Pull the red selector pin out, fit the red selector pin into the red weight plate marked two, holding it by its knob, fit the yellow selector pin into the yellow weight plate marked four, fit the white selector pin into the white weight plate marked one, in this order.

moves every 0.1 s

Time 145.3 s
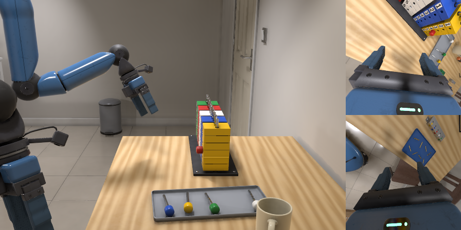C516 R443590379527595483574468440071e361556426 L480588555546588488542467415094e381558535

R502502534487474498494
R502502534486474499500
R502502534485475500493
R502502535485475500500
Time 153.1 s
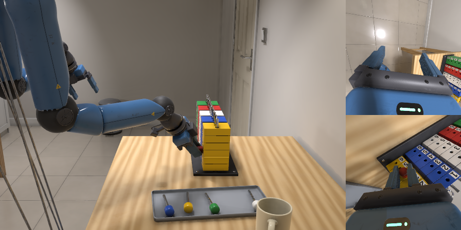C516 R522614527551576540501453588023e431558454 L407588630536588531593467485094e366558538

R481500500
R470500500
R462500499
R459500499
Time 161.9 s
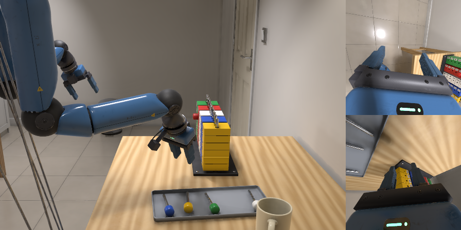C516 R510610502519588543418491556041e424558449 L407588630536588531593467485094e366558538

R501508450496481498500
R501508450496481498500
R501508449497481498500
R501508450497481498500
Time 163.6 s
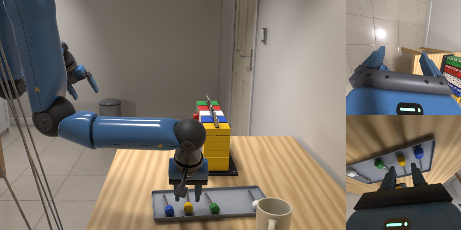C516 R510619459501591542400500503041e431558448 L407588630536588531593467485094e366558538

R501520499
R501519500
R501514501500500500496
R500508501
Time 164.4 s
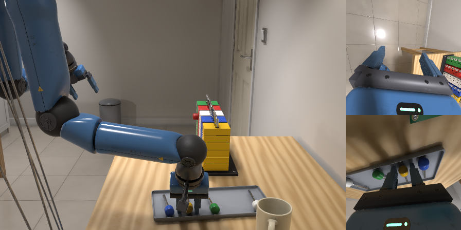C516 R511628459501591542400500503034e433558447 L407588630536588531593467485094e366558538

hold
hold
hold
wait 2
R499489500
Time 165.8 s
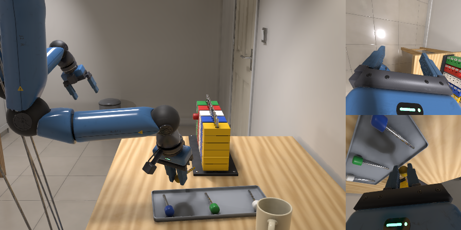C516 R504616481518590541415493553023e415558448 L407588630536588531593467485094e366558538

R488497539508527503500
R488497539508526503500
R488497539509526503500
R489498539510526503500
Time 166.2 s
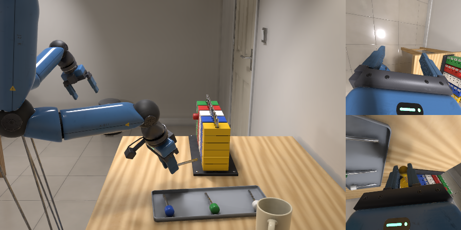C516 R499614499531586541444481581023e409557442 L407588630536588531593467485094e366558537

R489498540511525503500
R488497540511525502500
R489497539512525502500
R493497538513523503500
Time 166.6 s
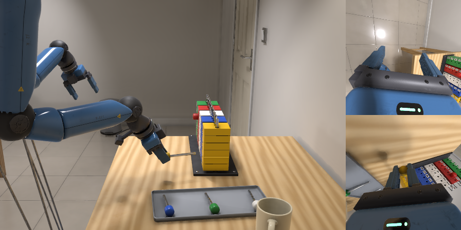C516 R494613516544580540479466592023e412557437 L407588630536588531593467485094e366558538

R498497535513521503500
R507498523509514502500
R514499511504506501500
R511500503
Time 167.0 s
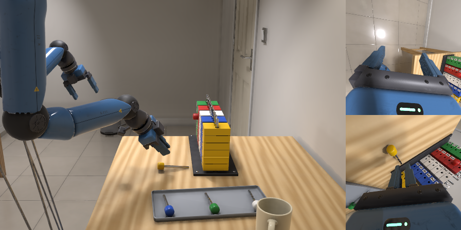C516 R497612527551576540500453588014e418558441 L407588630536588531593467485094e366558538

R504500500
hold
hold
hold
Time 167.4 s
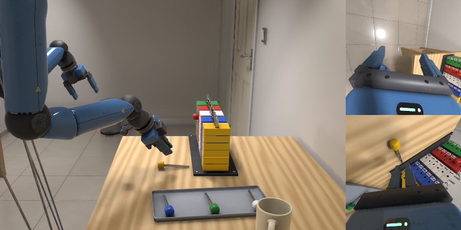C516 R498612527550576540500453588014e418558441 L407588630536588531593467485094e366558538

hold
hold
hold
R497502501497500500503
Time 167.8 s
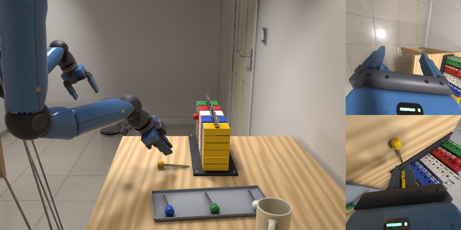C516 R498612527550576540500453588014e418558441 L407588630536588531593467485094e366558538

R494503503493500500510
R491504505489499500500
R488506506486499499508
R487507506484499499500
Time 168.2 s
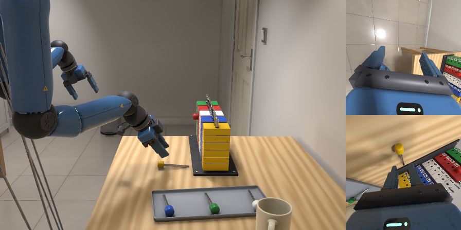C516 R494615529551581528499468595032e422558445 L407588630536588531593467485094e366558537

R487507506483500500507
R487506507484500501500
R487505506485499501503
R490503504488499500500
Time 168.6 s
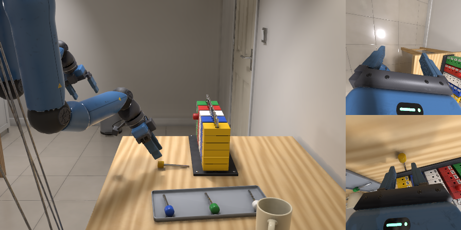C516 R488617532550586508498492600042e427558454 L407588630536588531593467485094e366558537

R493502503492500500500
R496501501496500501500
R499500501
R500500500499500500500
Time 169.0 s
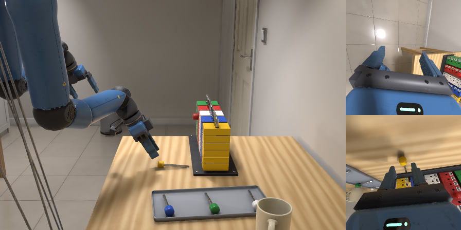C516 R486618533550587502498500600042e428558458 L407588630536588531593467485094e366558538

hold
hold
R501505500500500503500
R503511500500500505496
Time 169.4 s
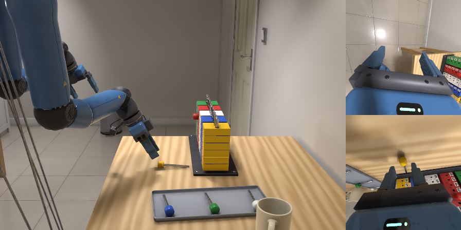C516 R486619533549587501498500600042e428558458 L407588630536588531593467485094e366558538

R506517500500500505500
R507521500500499505500
R504518500500499504500
R503512500501500502496
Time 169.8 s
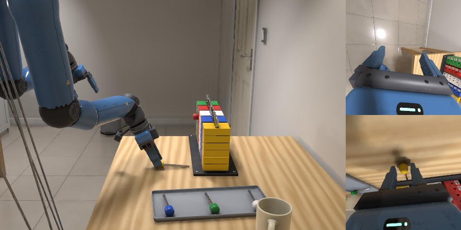C516 R489627532542591501497501600038e430557461 L407588630536588531593467485094e366558538

R501506500
R500502500
R500501500
hold
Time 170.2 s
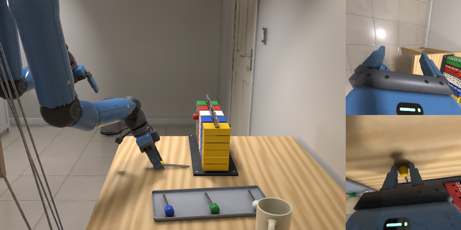C516 R489629533542591501497500600034e431557462 L407588630536588531593467485094e366558538

hold
R500500499500500500480
hold
R500499500
hold
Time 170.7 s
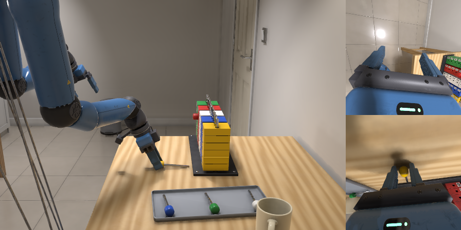C516 R489629532542591501497500600027e431557462 L407588630536588531593467485094e366558538

hold
R500500500
hold
hold
R500490500
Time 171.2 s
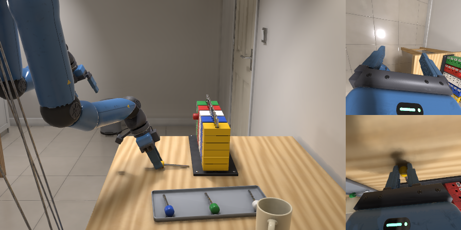C516 R489629533542591501497500600023e431557462 L407588630536588531593467485094e366558538

R500480499
R500475497505501499500
R501475496510502497500
R501480494513502497500
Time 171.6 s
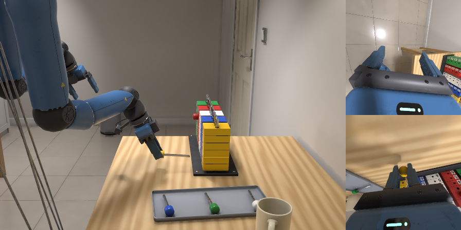C516 R490618531544589510499489599023e428558456 L407588630536588531593467485094e366558538

R502487494516502497500
R503491494517502497500
R504493494516502497500
R508494494516502497500
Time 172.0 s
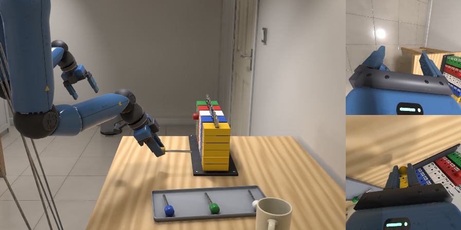C516 R491614529548582530501465594023e422558444 L407588630536588531593467485094e366558538

R511494494515501498500
R515495496510501498500
R516497497505501499500
R511499499
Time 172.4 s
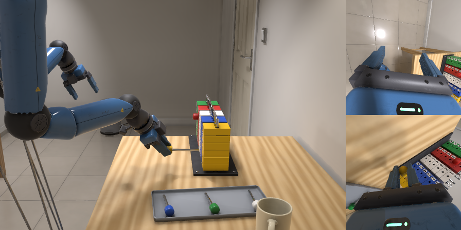C516 R497612527550577540502453588023e418558441 L407588630536588531593467485094e366558538

R505500500
R501500500500500499500
hold
hold
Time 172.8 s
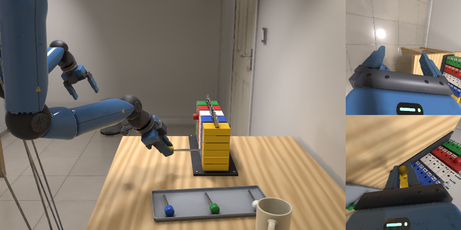C516 R498613527550576540501453588023e418558442 L407588630536588531593467485094e366558538

R500499500
hold
R502499500
R504500500500500499500
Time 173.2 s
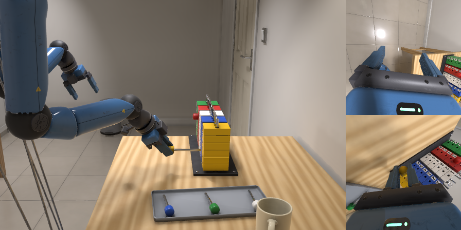C516 R499612527551576540501453588023e419558442 L407588630536588531593467485094e366558537

R505500500
R506500500
R506500500
R505500500
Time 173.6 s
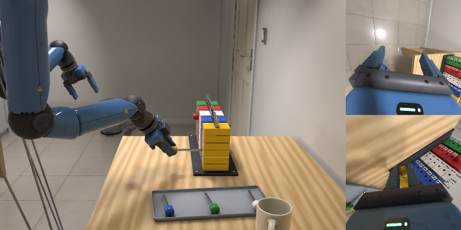C516 R501613527551576540501453588023e419558443 L407588630536588531593467485094e366558538

hold
hold
hold
R511499499
R523499499
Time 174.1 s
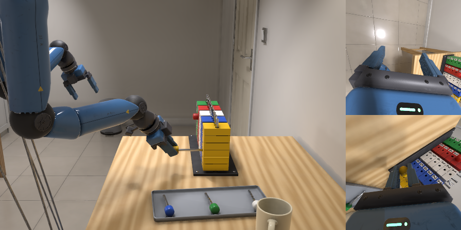C516 R503613527551576540500453588023e420558444 L406588630536588531593467485094e366558538

R530500500
R533500500
R531500499
R528499499
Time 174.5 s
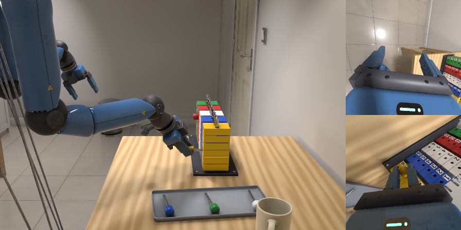C516 R516613527550576541500453588023e427558451 L406588630536588531593467485094e366558538

R521499499
R515499499
R509499499
hold
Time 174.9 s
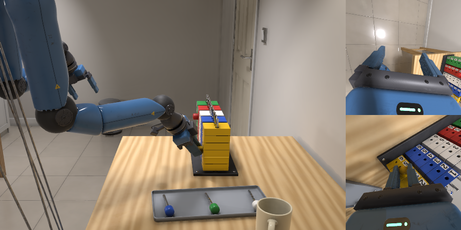C516 R522613527550576541500453588023e431558454 L407588630536588531593467485094e366558538

R502499499
hold
R501500499500500500500
hold
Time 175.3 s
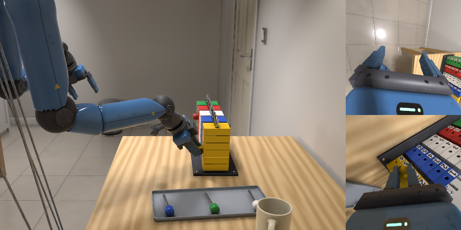C516 R522613527550576541500453588023e431558454 L406588630536588531593467485094e366558538

hold
hold
R501500499500500500510
R501500499500500500509
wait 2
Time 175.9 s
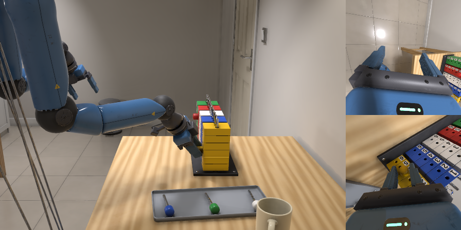C516 R523613526550576541500453588033e431558454 L407588630536588531593467485094e366558538

R499500500500500500503
R491497499500501499500
R481494498499501499509
R476494492495495499500
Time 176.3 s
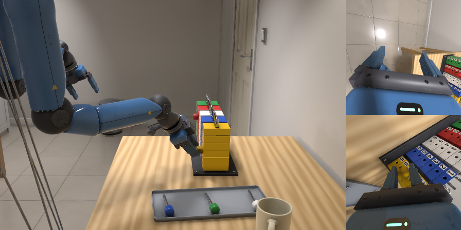C516 R519612526551576540501453588032e428558452 L407588630536588531593467485094e366558537

R476495485490488498500
R487499481485483497500
R502502481483481497500
R511503481483479497500
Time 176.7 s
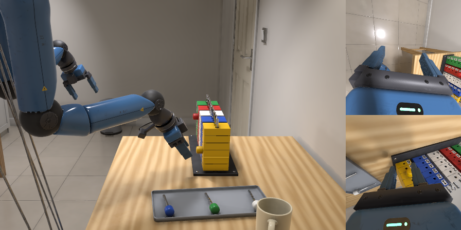C516 R513611519545582535477473593041e424558449 L406588630536588531593467485094e366558538

R514504480483478498500
R516504477483478499500
R519503474484478499500
R523504468485478499500
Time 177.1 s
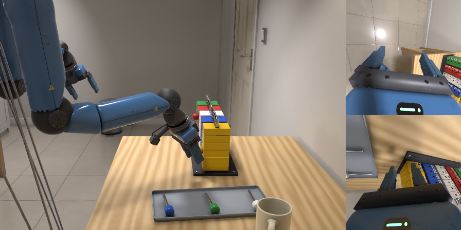C516 R520613508536589528446496584041e430558452 L407588630536588531593467485094e366558538

R528503463486478499500
R532502460489481500500
R534502459491485500500
R534502458490484500500
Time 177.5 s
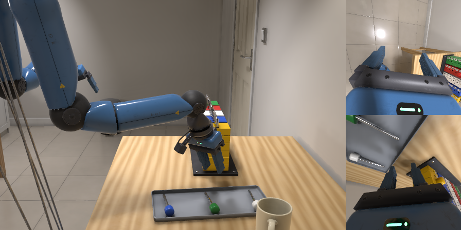C516 R534614491530593522424509564041e440557454 L407588630536588531593467485094e366558538

R533502458490482501500
R532502460489480501500
R530503462488477501500
R528503464488475502500
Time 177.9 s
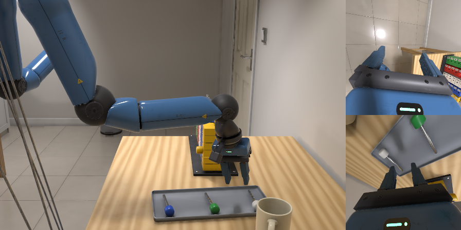C516 R548615473522596515408516535041e456552453 L407588630536588531593467485094e366558538

R526502467489475503500
R520501475491480503500
R513500483494486502500
R506500490496492501500
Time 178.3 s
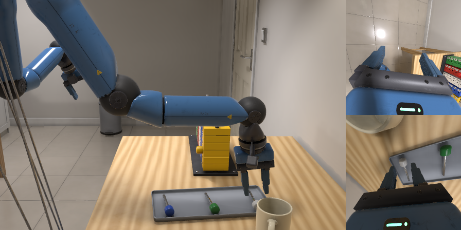C516 R557616461514599508401514503041e470546452 L407588630536588531593467485094e366558538

R502500496498497500500
hold
R500500500500500500500
hold
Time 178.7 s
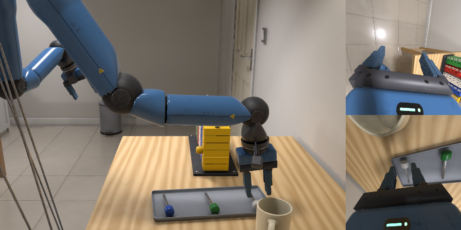C516 R558616460514599506401514500041e471545452 L406588630536588531593467485094e366558538

hold
R500506501500499500500
R500513501500498500497
R500518502
